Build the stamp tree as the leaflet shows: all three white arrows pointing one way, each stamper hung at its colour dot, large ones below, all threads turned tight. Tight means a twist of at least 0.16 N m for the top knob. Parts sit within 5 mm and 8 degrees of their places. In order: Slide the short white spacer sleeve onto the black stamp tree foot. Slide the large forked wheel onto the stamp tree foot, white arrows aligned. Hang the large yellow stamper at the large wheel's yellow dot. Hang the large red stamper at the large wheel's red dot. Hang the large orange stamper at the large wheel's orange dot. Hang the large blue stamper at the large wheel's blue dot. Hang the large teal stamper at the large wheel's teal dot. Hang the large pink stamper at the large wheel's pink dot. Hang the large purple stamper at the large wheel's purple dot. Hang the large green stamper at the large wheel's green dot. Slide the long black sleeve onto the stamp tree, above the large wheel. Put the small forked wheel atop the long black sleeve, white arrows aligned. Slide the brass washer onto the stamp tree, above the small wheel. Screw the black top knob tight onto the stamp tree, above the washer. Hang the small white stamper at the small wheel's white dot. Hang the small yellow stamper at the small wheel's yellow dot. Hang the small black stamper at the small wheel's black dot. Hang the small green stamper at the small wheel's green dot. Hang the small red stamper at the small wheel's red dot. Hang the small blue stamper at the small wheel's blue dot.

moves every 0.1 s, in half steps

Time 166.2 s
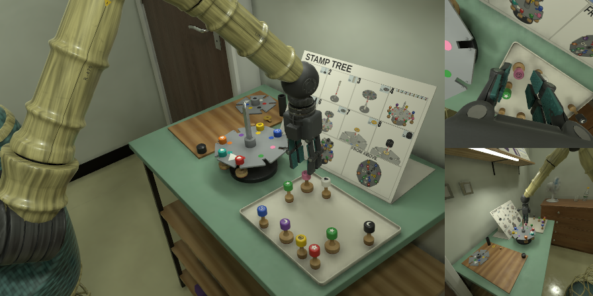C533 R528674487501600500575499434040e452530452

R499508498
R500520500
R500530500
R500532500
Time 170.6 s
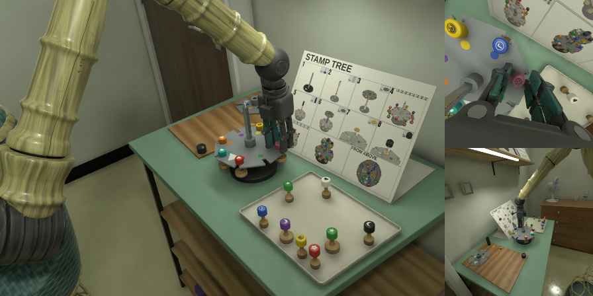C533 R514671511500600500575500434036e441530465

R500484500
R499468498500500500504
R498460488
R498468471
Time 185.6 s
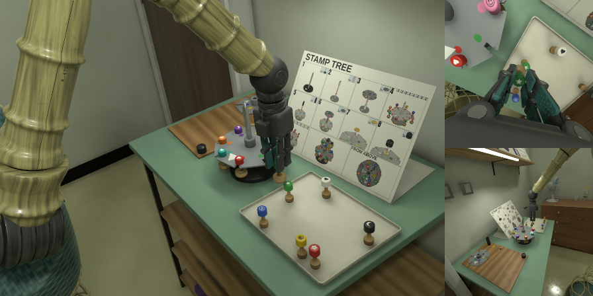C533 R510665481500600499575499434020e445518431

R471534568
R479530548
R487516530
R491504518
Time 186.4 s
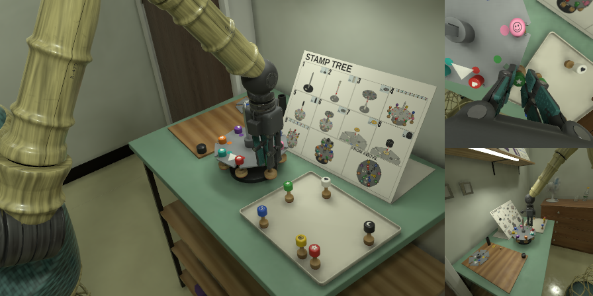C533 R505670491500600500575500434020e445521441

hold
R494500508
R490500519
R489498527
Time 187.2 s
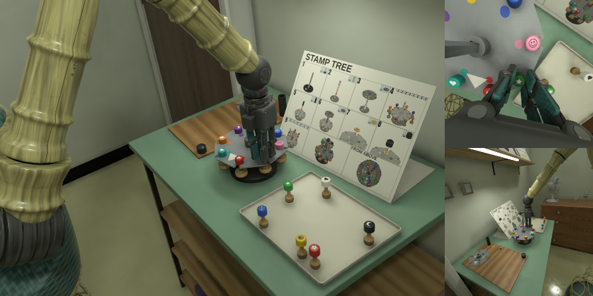C533 R502670499500600500575500434020e443522446

R499510503500500500515
R500506500
hold
hold
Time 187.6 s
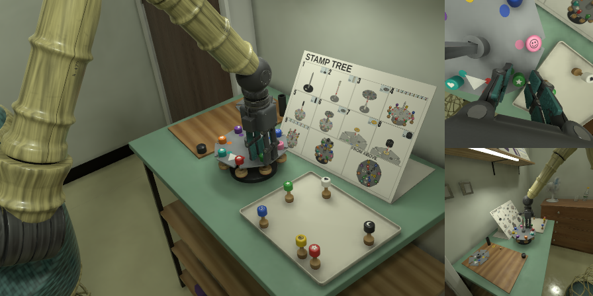C533 R502671499500600500575499434036e444523447

hold
hold
R500484500
R498468501
R489458504
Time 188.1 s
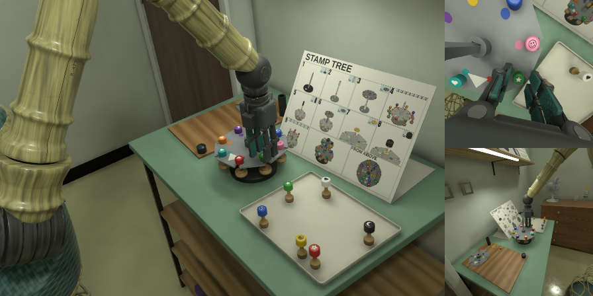C533 R502668499500600500575500434036e442521446

R474458511
R449464522
R426472531
R415476541
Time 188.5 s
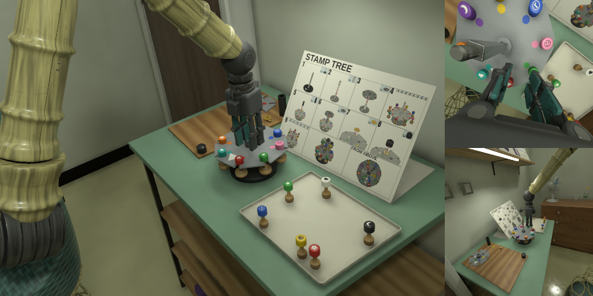C533 R492660503501600500575499434036e432516445

R414476552498500501510
R426478567
R444482581
R476490593
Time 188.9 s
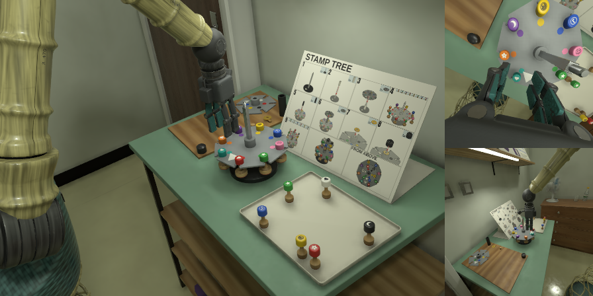C533 R476655518501600499575498434046e419515452

R508498599
R535504598503500501500
R552508592
R560510585
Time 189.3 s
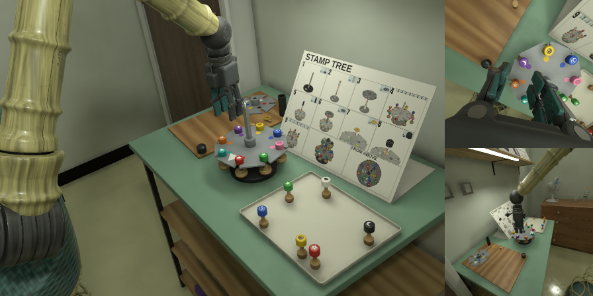C533 R482656539501600499575499434046e424523465

R565512583
R566514585
R566514585
R565512583
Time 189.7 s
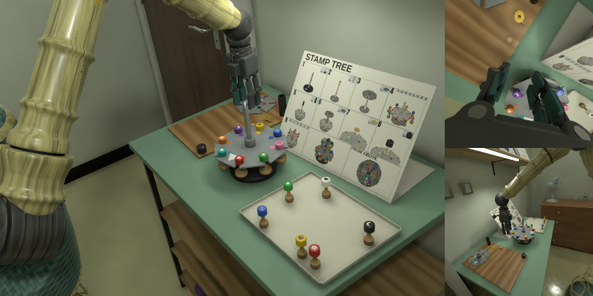C533 R497658557500600499575499434046e435536477

R565512583
R565512583
R565514583
R565514583
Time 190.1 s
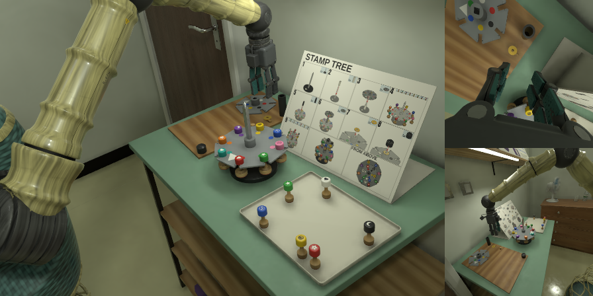C533 R511660575500600499575499434046e445553489

R562518580
R552526564
R539532545
R521526522
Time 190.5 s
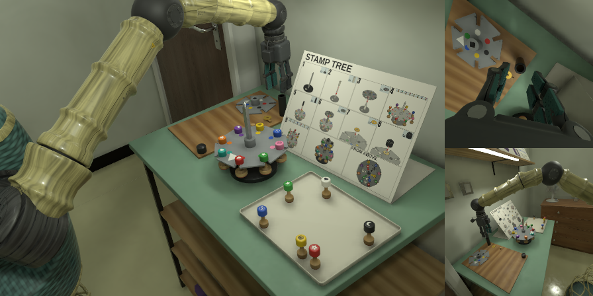C533 R522666589500600499575499434046e454572498

R506518506
R502508499
hold
hold
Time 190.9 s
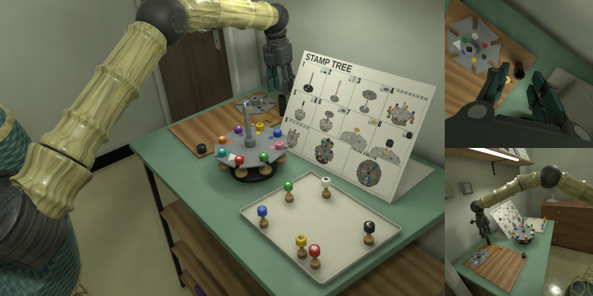C533 R523668590501600499575499434046e455574499

hold
hold
R500514500
R500528500
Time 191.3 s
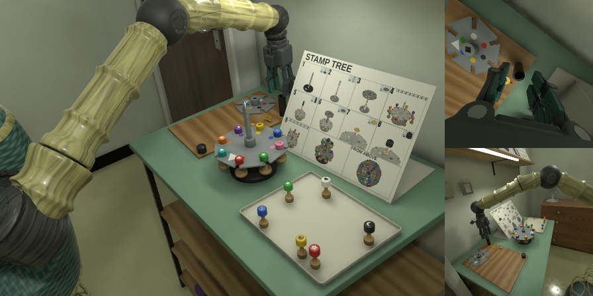C533 R523670590501600499575499434045e455574499

R500540500
R500540500
R500532500
R500522500
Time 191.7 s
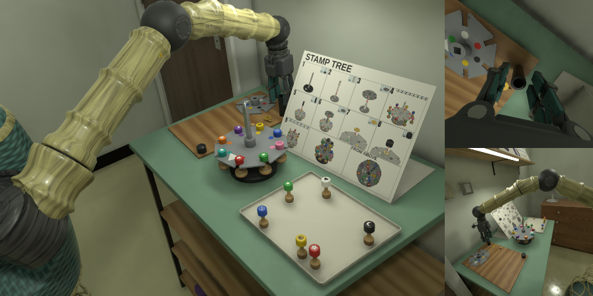C533 R523678590501600499575499434046e456578500

hold
hold
R500498500500500500460
R498500501500500500460
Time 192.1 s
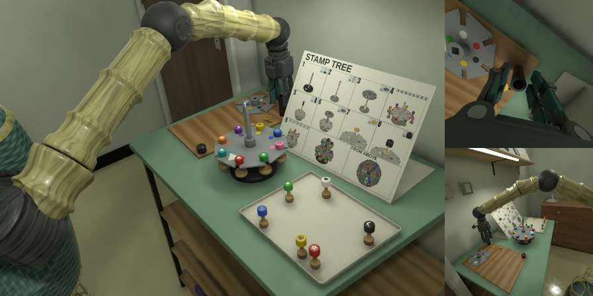C533 R523679590501600499575499434034e456579500

R500500500500500500460
R500498500500500500477
hold
hold
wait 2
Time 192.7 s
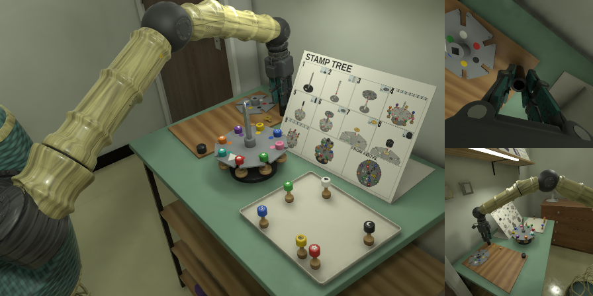C533 R523679590501600499575499434023e456579500

R499484498
R499466496
R493442487
R488428472
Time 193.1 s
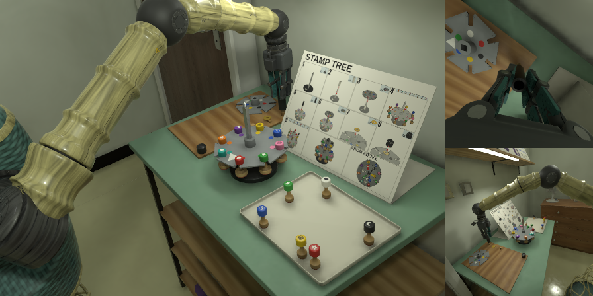C533 R523670588501600500575499434023e455574498

R480424450
R471432430
R467438418
R466440417
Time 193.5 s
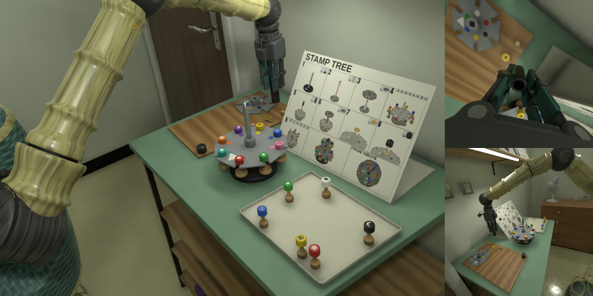C533 R516655573501600500575499434023e448553488

R466442417
R468442416
R468440416
R466440417
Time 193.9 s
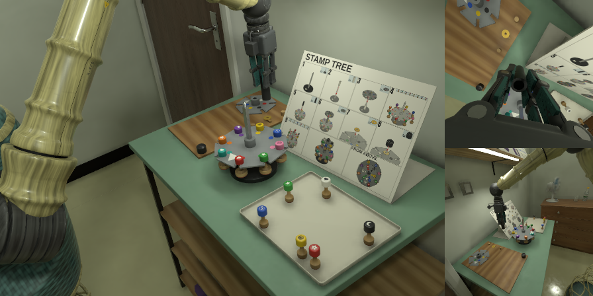C533 R509643555501600500575499434023e440535473

R466440417
R468442416
R468442416
R469442418
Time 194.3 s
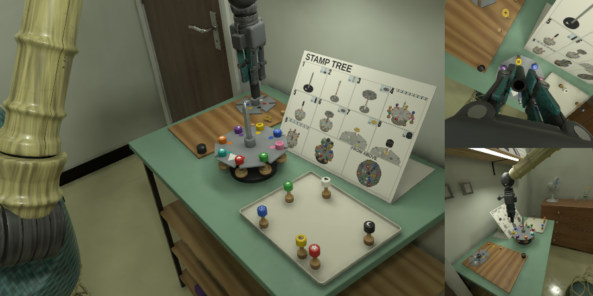C533 R501630536501600500575500434023e431521457

R469442418
R469448420e451458435
R474468433e461470450
R481488452
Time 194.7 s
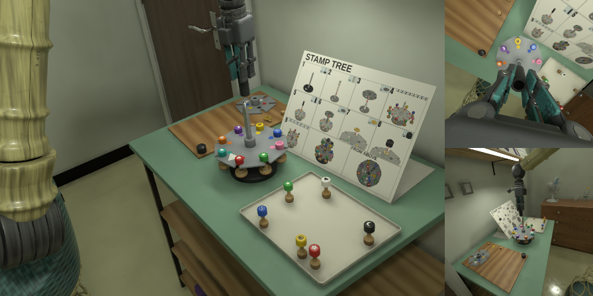C533 R494621521501600500575500434023e421512443

R491506475
R497514492
R500510500
hold
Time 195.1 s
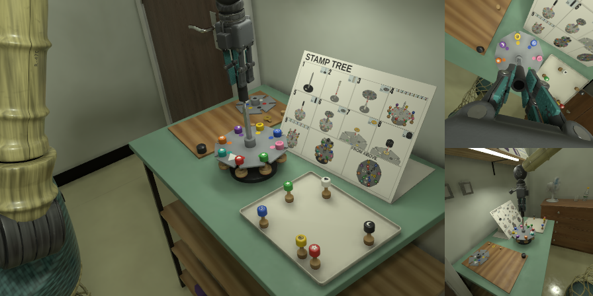C533 R494623519500600499575499434023e420511441

hold
R500500500
hold
hold
hold
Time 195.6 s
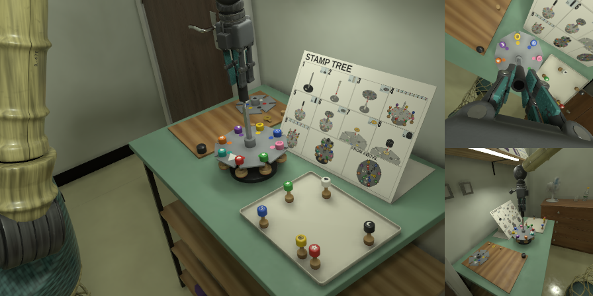C533 R494623519500600500575499434023e420511441

R498508501
R498518501
R500524500
R499524498
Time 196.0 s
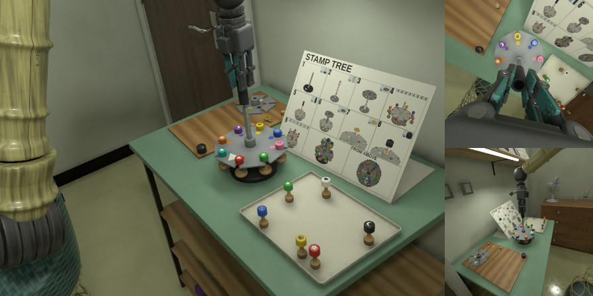C533 R494626519500600499575499434023e421512442

R499522498
R500522500
R501530502
R500544500
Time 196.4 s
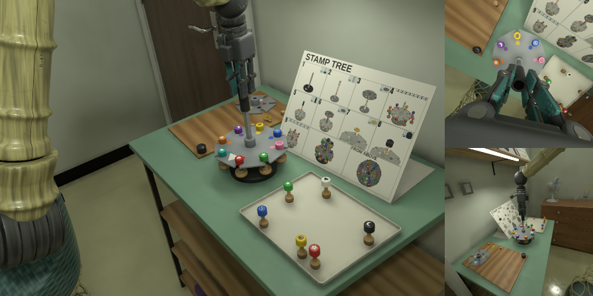C533 R494632519500600500575499434023e423513444

R498564501
R498578501502500499500
R500576500
R499562498
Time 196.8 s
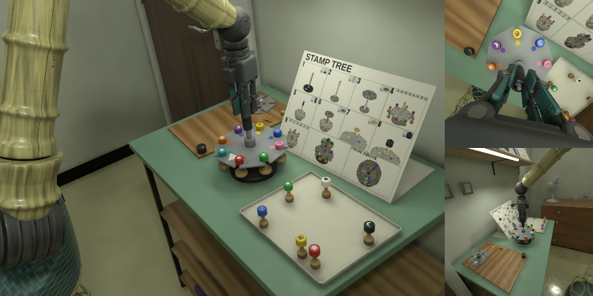C533 R494648519500600500575500434023e429517449

R500538500
R498522501500500500517
hold
R500502500
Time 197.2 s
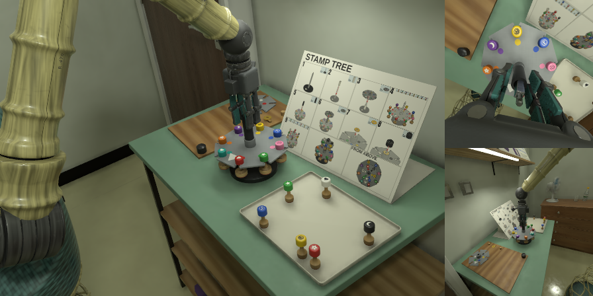C533 R494654519500600500575500434040e431519452

hold
hold
hold
R499484498
R499464498
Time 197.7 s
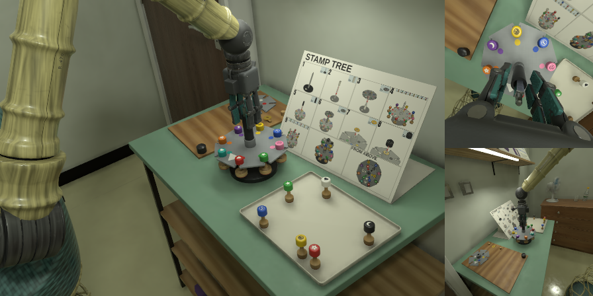C533 R494653519500600500575500434040e431518451

R498436501
R499420503
R499422504
R501438508
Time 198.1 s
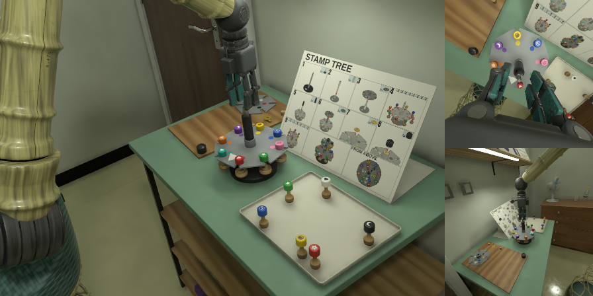C533 R494637519500600500575500434040e425514445

R504466530
R507492555
R509512580
R509520597
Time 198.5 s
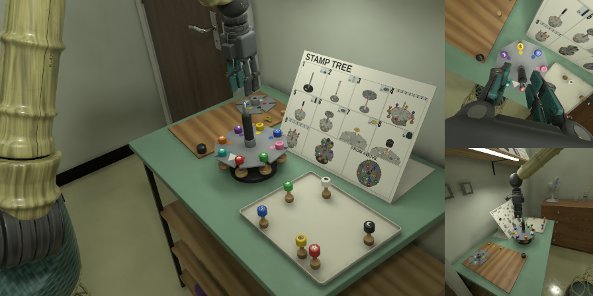C533 R495634530500600500575500434040e426517452

R508526601
R508530601500500500510
R508534601502500499500
R506538600
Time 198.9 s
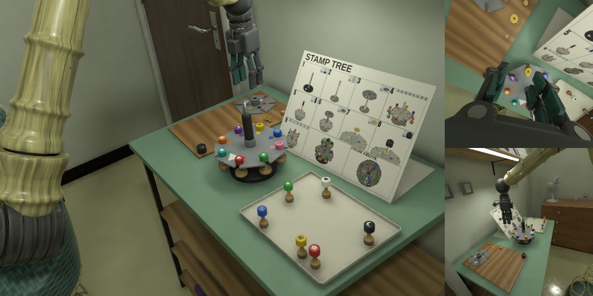C533 R498640552500600499575500434050e431528469

R505542598
R504546596
R502552595
R501554593
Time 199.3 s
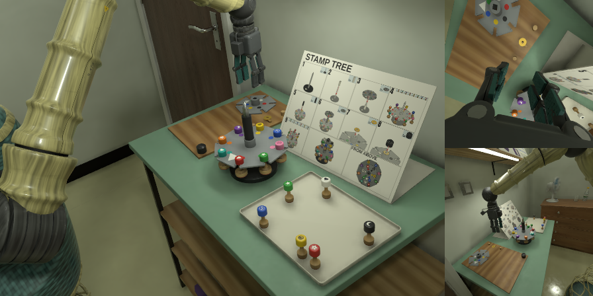C533 R499650573500600499575499434050e436542485

R501556593
R501556593
R501556593e532590554
R502556590e534596549
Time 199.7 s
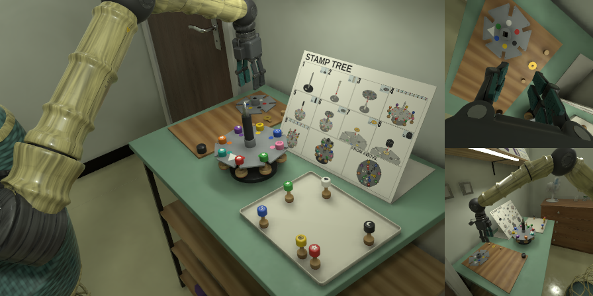C533 R500661594500600499575499434050e441561498

R504558588e524604555
R500558585
R499558570
R502552548
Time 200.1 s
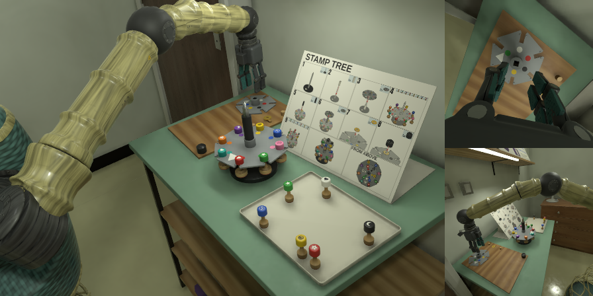C533 R500674612500600499575499434050e445585510

R502538523
R500522506
R500508500
hold
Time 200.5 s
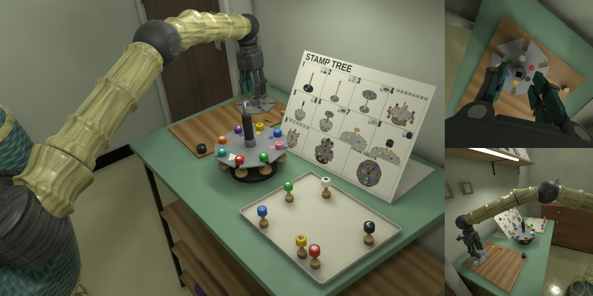C533 R500680615501600500575499434050e446591512

hold
R500500500
hold
hold
R500512500
